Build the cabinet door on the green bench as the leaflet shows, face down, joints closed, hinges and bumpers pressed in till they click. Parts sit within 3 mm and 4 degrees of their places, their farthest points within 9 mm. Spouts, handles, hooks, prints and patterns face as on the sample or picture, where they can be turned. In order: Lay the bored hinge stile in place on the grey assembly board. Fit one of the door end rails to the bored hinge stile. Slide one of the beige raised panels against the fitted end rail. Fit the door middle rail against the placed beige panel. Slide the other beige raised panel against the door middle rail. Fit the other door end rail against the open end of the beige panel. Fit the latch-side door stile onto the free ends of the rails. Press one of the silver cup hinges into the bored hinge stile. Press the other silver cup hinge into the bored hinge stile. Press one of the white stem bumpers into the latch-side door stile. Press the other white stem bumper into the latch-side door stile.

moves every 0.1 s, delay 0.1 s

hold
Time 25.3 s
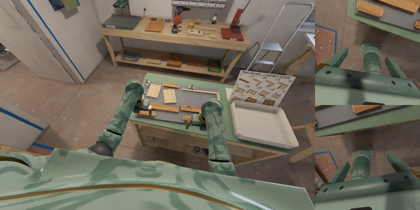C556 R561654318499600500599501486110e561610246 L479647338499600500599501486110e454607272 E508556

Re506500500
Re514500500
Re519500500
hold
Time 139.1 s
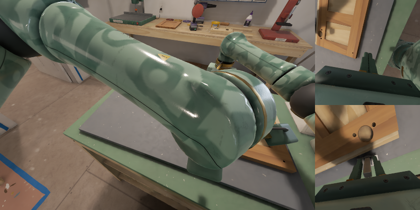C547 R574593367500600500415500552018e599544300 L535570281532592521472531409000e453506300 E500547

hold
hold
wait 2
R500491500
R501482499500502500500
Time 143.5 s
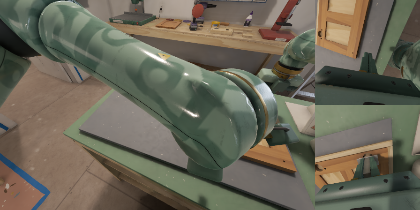C547 R611585340500600500594500467015e632529270 L535569281532592521472531409000e453506300 E500547

R500511500500499500500
R500508499
R500504499
hold
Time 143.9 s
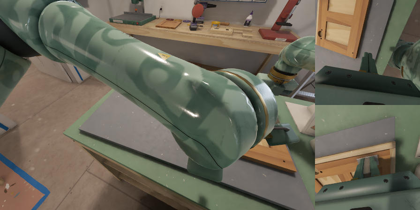C547 R611589340500600500595500467015e632530271 L535569281532592521472531409000e454506300 E500547

hold
R500503500
R500506500
R500509500
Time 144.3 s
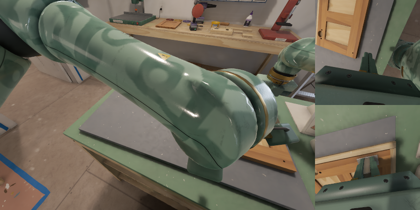C547 R611590340500600499595500467015e632531271 L535569281532592521472531409000e454506300 E500547

R500509500
R500511500
R500514500
hold
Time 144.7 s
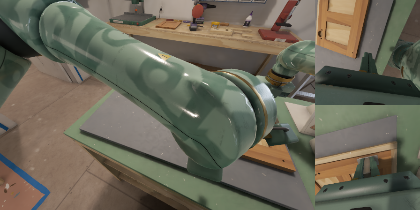C547 R611591340500600500595500468015e632531272 L535569281533592521472531409000e454506301 E500547

hold
R500510500
R500506500
R500503500
R500500500
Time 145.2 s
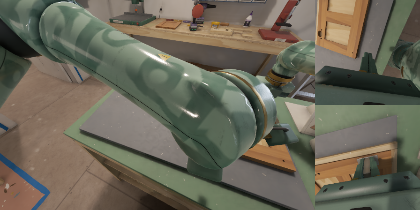C547 R611591340499600500595500468015e632531271 L535569281532592521472531409000e454506301 E500547

R500499500
hold
hold
R500499500500500500510 L493500503499499501531
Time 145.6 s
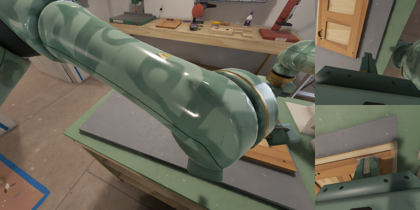C547 R611591340500600500595500467015e632531271 L535569281532592521472531409000e453506300 E500547

R500499500500500500509 L483499506499497502500e486502502
R499499500 L468499512498494503500e471500502
R499498500 L456499516497492504500
R499491500 L447498520496491505500
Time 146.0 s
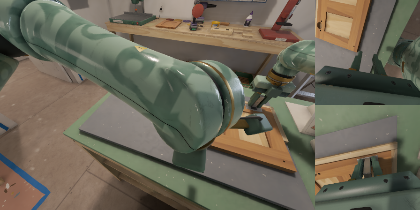C547 R611591340499600500595500467024e632531271 L524569286527594521478527406031e442506301 E500547

R500481499 L442498521495490506500
R500465499 L440498522495489507500
R500455499 L440498522495488506500
R499460500 L440498522495488506500
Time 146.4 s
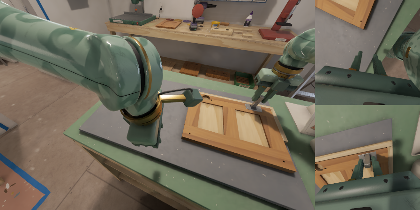C547 R611579340499600500595501467024e632527270 L499569295517597517490519402031e419506296 E500547

R499473500 L441498522494489506500
R500487499 L441498523494489506500
L441498523494489505500
L440497522494488505500
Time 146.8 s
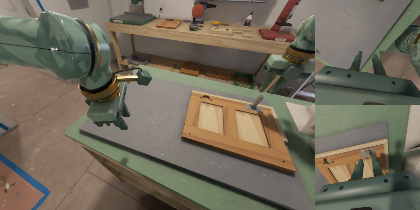C547 R611571340499600500595500468024e631524271 L475568304508599511505510401031e399509286 E500547

L441498522494488505500
R500500500 L444498522494489505500
L449498520494490504500
L461498514496492503500
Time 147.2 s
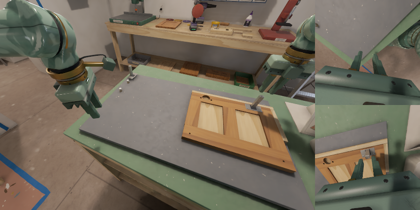C547 R611571340499600500595500468024e631524271 L452567313502600502520502402031e388513277 E500547

L474499509498495502500
L488499505
L496499501499499501500
L500500500
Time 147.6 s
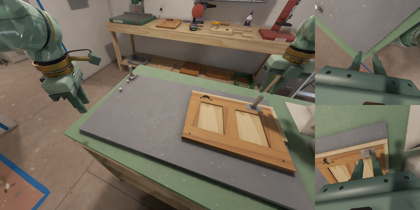C547 R611572340500600500595500468024e631524271 L445567315500600500525500403031e385514274 E500547

hold
B500500499
B500502490
B500506474
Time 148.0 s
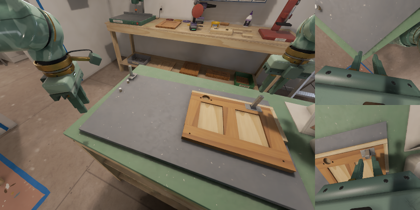C547 R611572340500600500595500468024e631524271 L446567315500600500525500403031e386514275 E500547

L500499499 B501511457
B501514443
B501515435
B501515434
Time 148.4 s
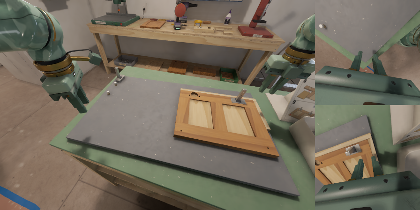C547 R611571340500600499595500467024e631524271 L446567315500600500525500403031e386514275 E500547

B501515439
B501512449
B501508465
B500504484
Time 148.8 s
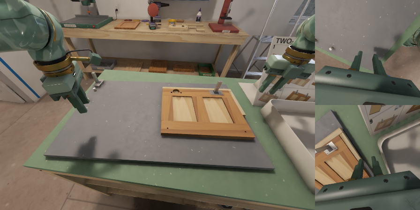C547 R611571340499600500595500468024e631524271 L446567315500600500525500403031e386514275 E500547

hold
B500500500
B500500497
B500501495
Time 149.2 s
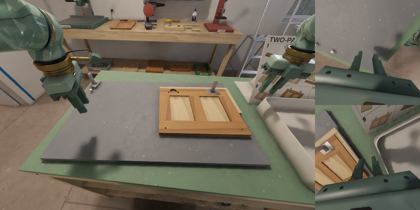C547 R611571340500600500595500468024e631524271 L446567315500600500525500403031e386514275 E500547

B500501494
B500502493
B500502492
B500502491
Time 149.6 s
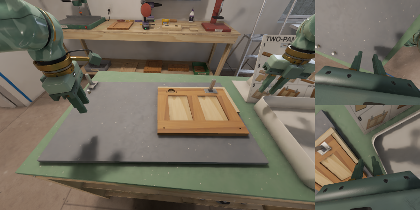C547 R611572340500600500595500468024e631524271 L446567315500600500525500403031e386514275 E500547

B500502490
B500503488
B501503487
B501504487
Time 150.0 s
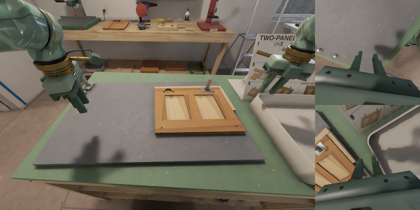C547 R611571340500600500595500468024e631524271 L446567315500600500525500403031e386514275 E500547

B500504486
B500504485
B500503484
B500504483
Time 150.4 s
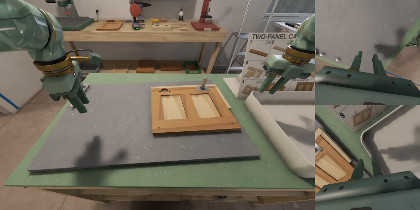C547 R611571340500600500595500468024e631524271 L446567315500600500525500403031e386514275 E500547

B500504482
B500504482
B500504482
B500504482
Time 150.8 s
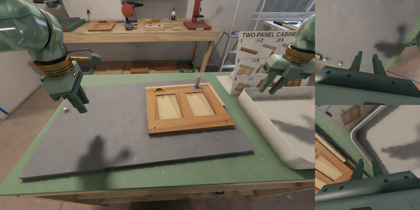C547 R611572340500600500595500468024e631524271 L446567315500600500525500403031e386514275 E500547

B500505482
B500505482
B500504481
B501504481
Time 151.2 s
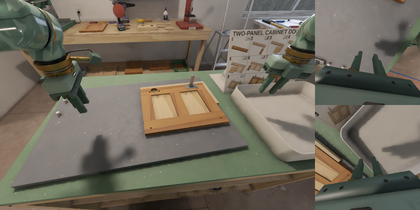C547 R611571340500600500595500468024e631524271 L446567315500600500525500403031e386514275 E500547

B501504481
B500505482
B500504483
B500504483
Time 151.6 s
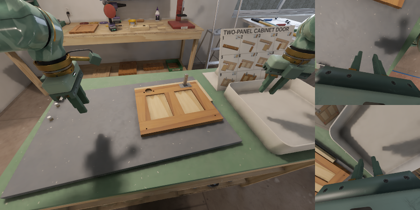C547 R611571340500600500595500468024e631524271 L446567315500600500525500403031e386514275 E500547

B500504483
B500504484
B500504485
B500503486
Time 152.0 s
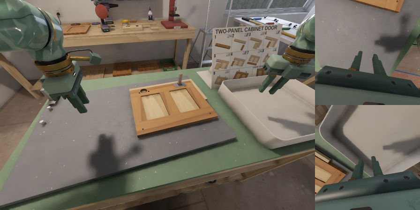C547 R611572340500600500595500468024e631524271 L446567315500600500525500403031e386514275 E500547

B500503486
B500503487
B500503488
B500502490
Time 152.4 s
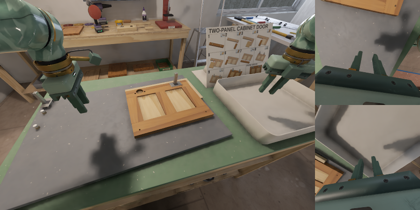C547 R611572340500600500595500468024e631524271 L446567315500600500525500403031e386514275 E500547

B500502491
B500502492
B500502493
B500501494
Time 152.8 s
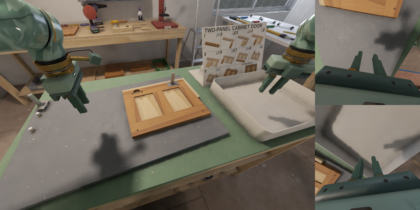C547 R611572340500600500595500468024e631524271 L446567315500600500525500403031e386514275 E500547

B500501495
hold
B500501499
hold
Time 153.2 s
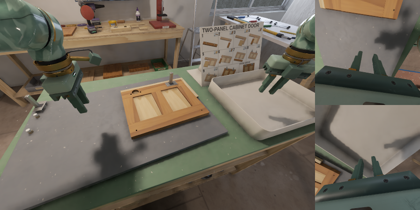C547 R611572340499600500595500468024e631524271 L446567315500600500525500403031e386514275 E500547

hold
hold
L493500502
L483501505
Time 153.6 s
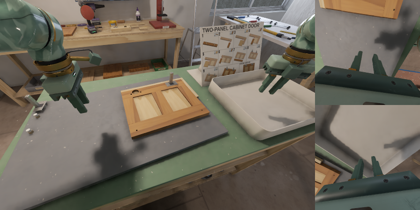C547 R611572340499600500595500468024e631524271 L445567315500600500525500403031e385514274 E500547

L468502510
L456503515
L447503519
L443503520
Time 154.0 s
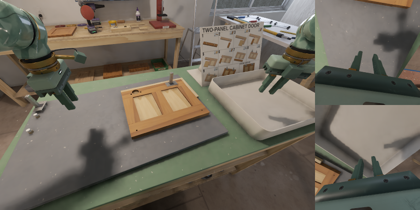C547 R611572340499600500595500468024e631524271 L428568321500600500525499403031e379519268 E500547

L442504520
L441504520
L441504521
L441503521501501501500
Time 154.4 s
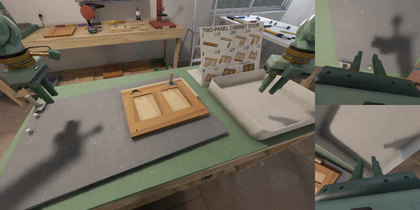C547 R611572340500600500595500468024e631524271 L404570330500600499525499403031e376524264 E500547

L441504521
L441504521
L444503520
L450502518e509499515
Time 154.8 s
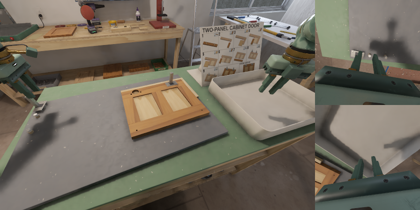C547 R611571340500600500595500468024e631524271 L379572338500600499524499403031e377526267 E500547

L463502514
L476501509
L489501504
L497501502
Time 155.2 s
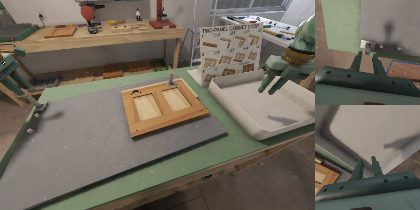C547 R611572340500600500595500467024e631524271 L368574342500600499524499403031e380527272 E500547

L500501501501500500500
L500500500
hold
hold
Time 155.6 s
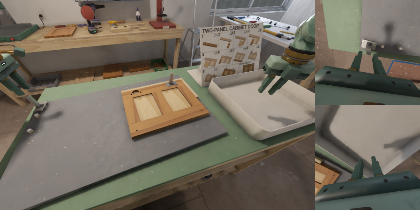C547 R611572340500600500595500468024e631524271 L368574342500600500524500403031e380527271 E500547

L500505498
L500511496500501500500
L499516496
L499516498
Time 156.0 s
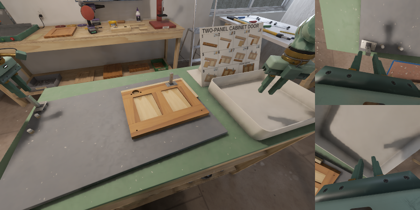C547 R611572340500600500595500468024e631524271 L368578341500600500523500403031e379529270 E500547

L500516499
L501516499
L500516499
L499516499
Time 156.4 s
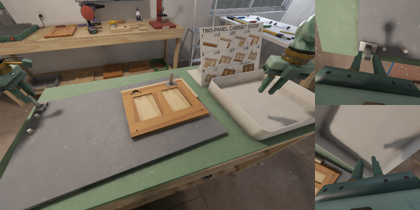C547 R611572340500600500595500468024e631524271 L368585341500600500523500403031e378532270 E500547

L500516500
L500516500
L500515500
L500512499
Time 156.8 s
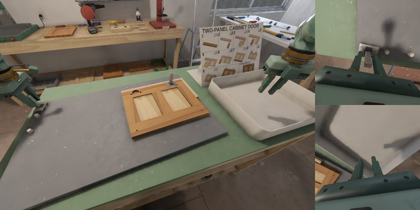C547 R611572340500600500595500468024e631524271 L368592341500600500523500403031e378534270 E500547

L500507499
hold
hold
L500499500500500500469
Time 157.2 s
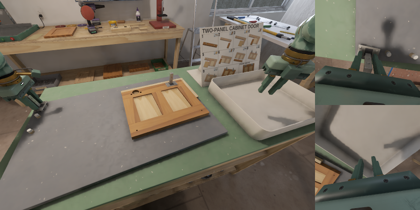C547 R611572340500600500595500468024e631524271 L368594341500600500523500403031e378535270 E500547

hold
hold
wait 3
L501490500
L504480500500501500500
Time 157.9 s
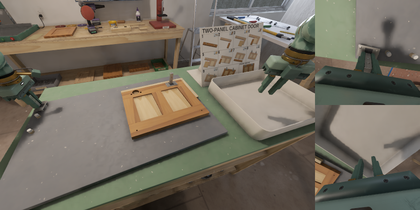C547 R611572340500600500595500468024e631524271 L368594341500600500523500403015e378535270 E500547

L518469503500507500500
L533466506500513500500e504484506
L550475511500519500500
L561489513500523500500
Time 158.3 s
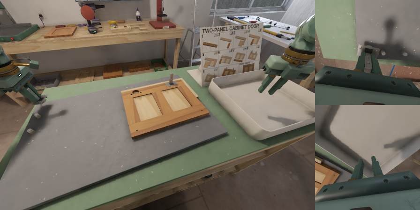C547 R611572340500600500595500468024e631524271 L377581343500600500511500401015e380529272 E500547

L566497514500525500500
L566499514500525500500
L567499514500526499500
L567500514500526499500e526497528
